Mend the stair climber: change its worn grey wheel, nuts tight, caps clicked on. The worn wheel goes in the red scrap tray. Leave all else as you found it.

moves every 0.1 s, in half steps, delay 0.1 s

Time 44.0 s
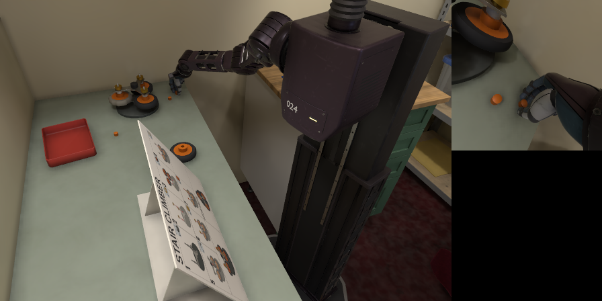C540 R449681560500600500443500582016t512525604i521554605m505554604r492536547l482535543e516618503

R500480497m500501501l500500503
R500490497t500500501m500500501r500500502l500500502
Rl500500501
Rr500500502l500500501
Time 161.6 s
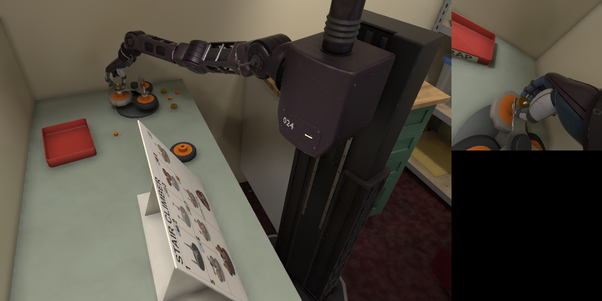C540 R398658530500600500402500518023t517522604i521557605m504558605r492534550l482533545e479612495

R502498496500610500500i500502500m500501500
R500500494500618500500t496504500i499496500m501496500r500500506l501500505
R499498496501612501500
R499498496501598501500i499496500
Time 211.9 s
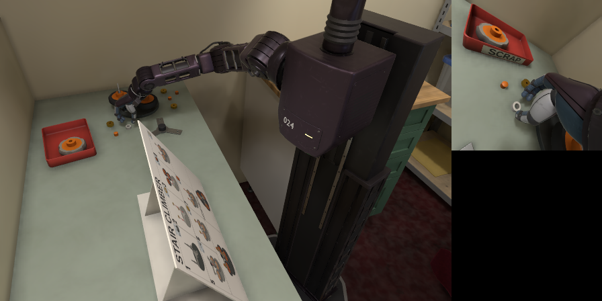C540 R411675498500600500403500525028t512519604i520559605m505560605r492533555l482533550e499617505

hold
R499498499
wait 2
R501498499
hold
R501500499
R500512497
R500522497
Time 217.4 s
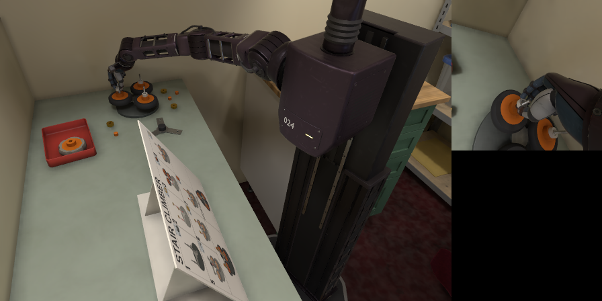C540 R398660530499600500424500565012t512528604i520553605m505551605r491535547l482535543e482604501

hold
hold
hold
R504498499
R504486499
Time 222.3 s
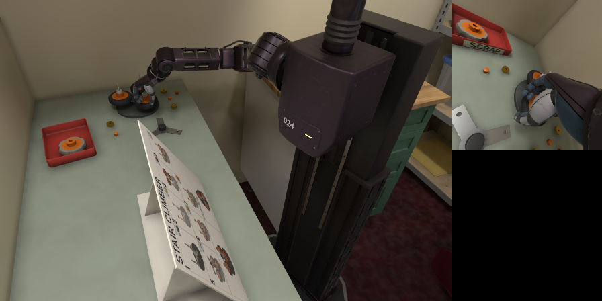C540 R430663506500600501407499537034t512516605i520563605m505563605r492534555l481534549e517619510

R563554447499490499500e558550474
R541538462499494499500e541542476
R529526473499496499500
R515514486
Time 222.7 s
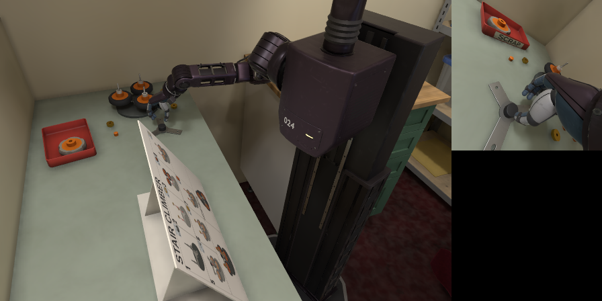C540 R441672497500600500405500532034t512516605i520563605m505563605r492534556l482533550e529628505

hold
hold
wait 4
R497500497
hold
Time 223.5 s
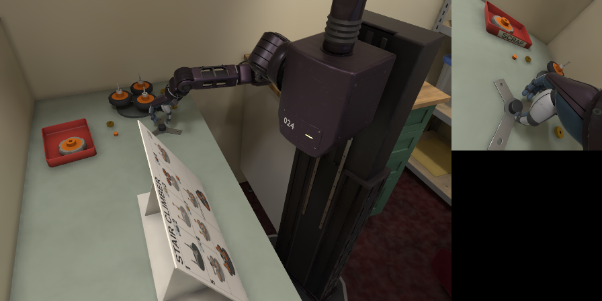C540 R443674496500600500405500531034t512516605i520563605m505563605r492534556l482533550e531629505

hold
hold
R502512496
R502524496
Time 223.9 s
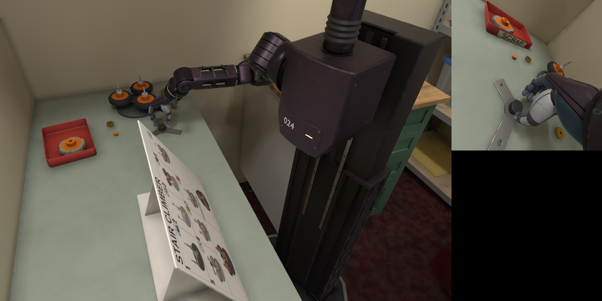C540 R442674496500600500405500531034t512516605i520563605m505563605r492534556l482533550e531629505

R502526496
R500522497t500505500i500495500m500495500
R501516499i500491500m500490500
R501508499t500505500i500496500m500496500
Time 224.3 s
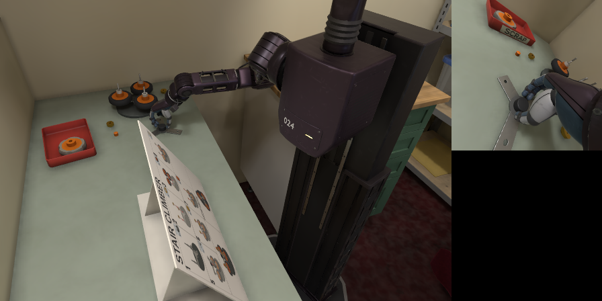C540 R443679495500600500405500531029t513518605i520560605m505560605r492534556l482533550e531631503

Rt500505500i500495500m500498500
Rt500504499i500498500m500499500
R500500497500498500500t501512497i499494498m500493498r500500498l500500498
Rt502520494i499490497m499490496
Rt502521493i499489497m499489496r500500497l501500498
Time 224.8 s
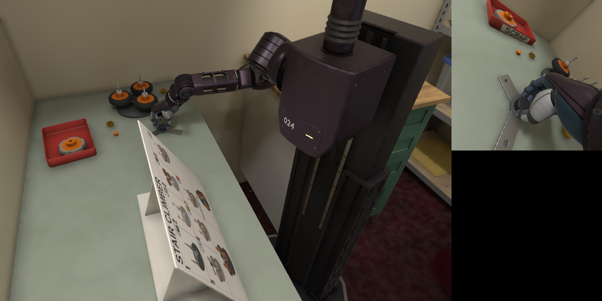C540 R443680496500600500405500531022t513521604i520556605m505556605r492534555l482533550e531631503

Rt502522493i499488497m500489496l501500498
R499496499r500500498
R499488499500502500500r500500498l500500498
R499474499r500500498l500500498
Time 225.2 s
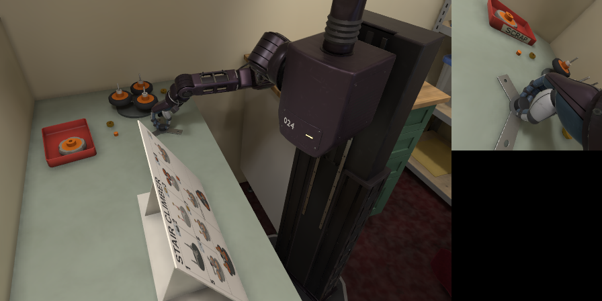C540 R443680496500600500405500530020t513522604i521555605m505555605r492533552l483533547e531631503

R499458499
R496438501i497489496r500500498l500501498
R493422507500502500500
R484406518500508500500
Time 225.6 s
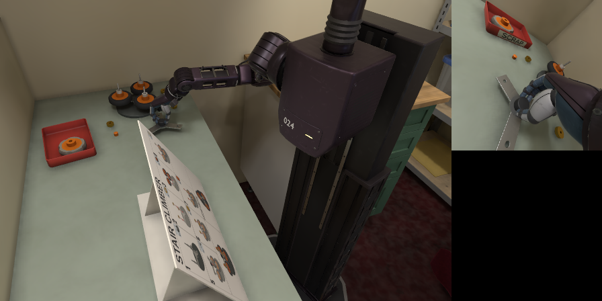C540 R442672496500600500405500531020t512522604i521555605m506555605r492533550l482533545e531629505

R473396530500512500500t503522492r500501498l500501499
R460402548500518500500e450456522
R448416562500522500500
R439438575501528499500
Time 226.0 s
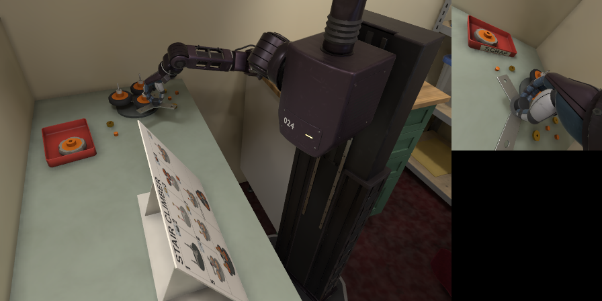C540 R438653502500600499408500538020t513522604i520555605m506555605r492534548l482534543e524621509

R432458582501530499500r500501499
R427482589503532500500
R428498591501532501500e427468494
R437512580501530501500e432468492
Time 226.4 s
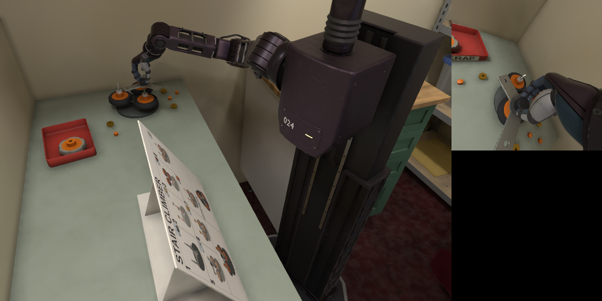C540 R424644519501600499417501556020t513522604i520555605m506555605r492535547l482535543e510615510

R451518562503524500500
R466520543504516502500
R479518527504510502500
R491512514
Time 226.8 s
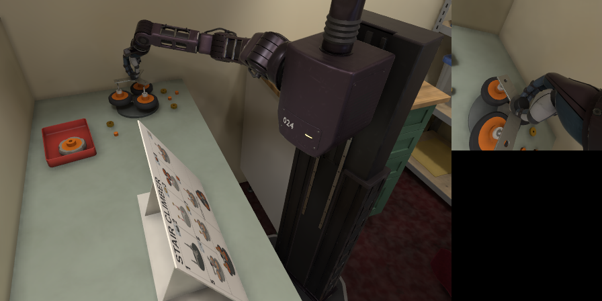C540 R414647533501600499428501569020t513522604i520555605m506555605r492535547l482535543e498609508

R498502504501502501500
R501498499
hold
hold
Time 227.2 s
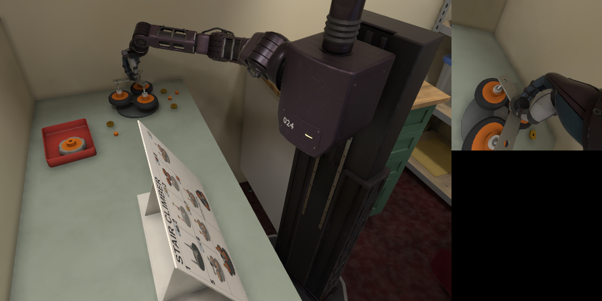C540 R412649535500600500429500571020t513522604i520555605m506555605r492535547l482535543e497609508

R500502497500502500500
R500506497
R500508497
R502510496
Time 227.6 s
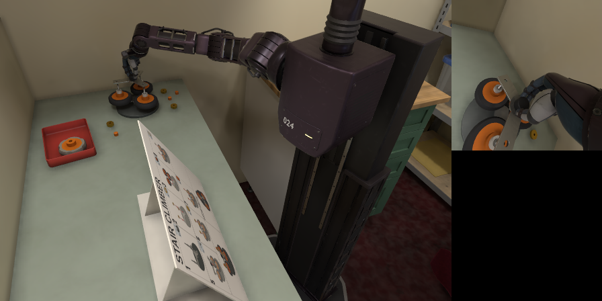C540 R412650535500600499430500571020t513522604i520555605m506555605r492535547l482535543e497609508

R503510497
R503508497
R501504499
hold
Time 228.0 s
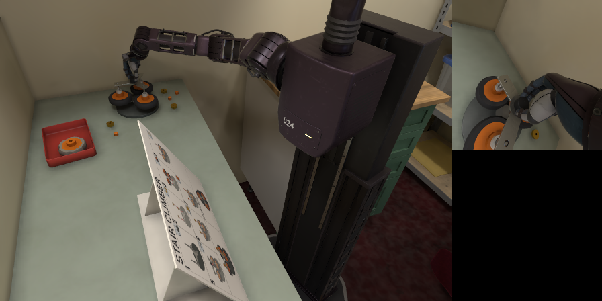C540 R412652535500600499430500571020t513522604i520555605m506555605r492535547l482535543e497610507

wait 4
R502496496
hold
hold
hold
R501510499
R501522499
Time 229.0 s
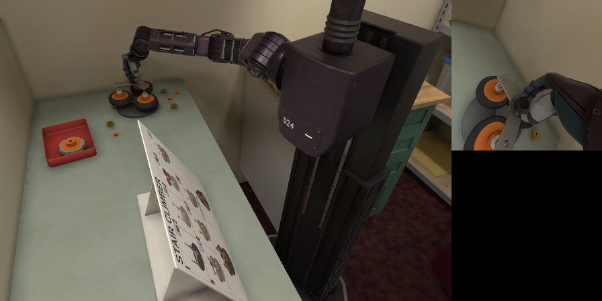C540 R412652535500600499430500571020t513522604i520555605m506555605r492535547l482535543e497610507

R503526497
R502522496
R502514496
R500506497
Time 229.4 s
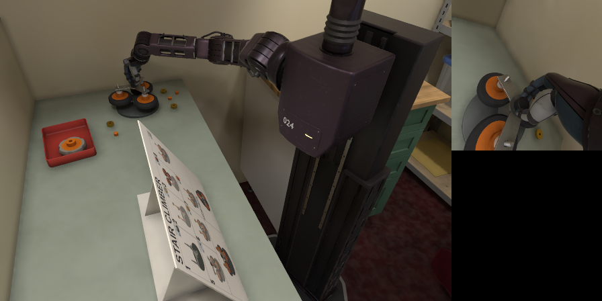C540 R412657535500600500430500571020t513522604i520555605m506555605r492535547l482535543e497611507

R501502499
hold
hold
hold
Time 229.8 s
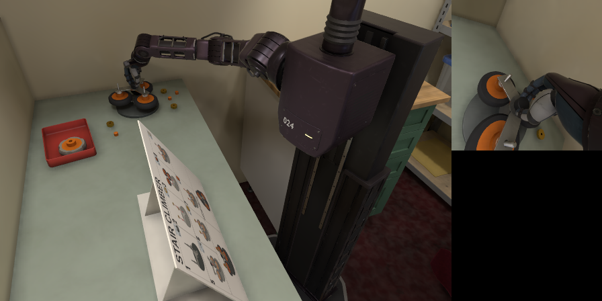C540 R412658535500600500430500571020t513522604i520555605m506555605r492535547l482535543e497612507

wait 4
R503500497t501511497i499494498m500495498
Rt499500500i500499500m500499500
Rt500498500i500502500m500502500
R500500497t500496500i500504500m500504500
R500496497t500495500i500507500m500507500r500500501l500500501
R500486497r500499505l500499503
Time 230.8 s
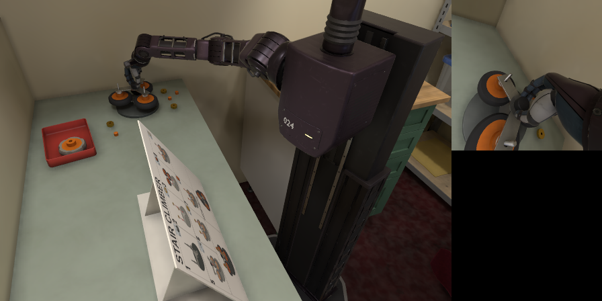C540 R413658535500600499430500571027t513519604i520558605m506558605r492535547l482535543e497612507

R500474497t500498500i500503500r500499504l500499502
R498464491m499500500l500499504
R486458470500492500500t500501500i500499500r500500502
R472460447500484500500l501499503e483476499
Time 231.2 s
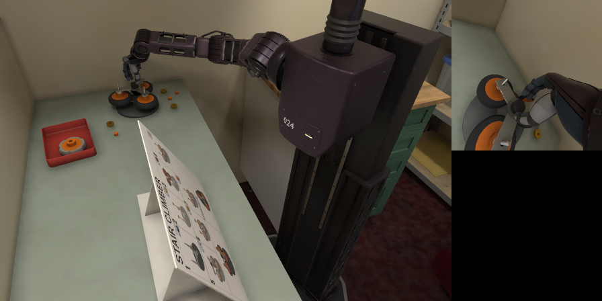C540 R412653534500600499430500571034t513516604i520563605m505562605r492534551l482533547e497611507

R459476421500476500500r500500502
R450498405501472499500l500500501
R447522399500472500500m501500500r500500502l500500501
R450542405500472500500
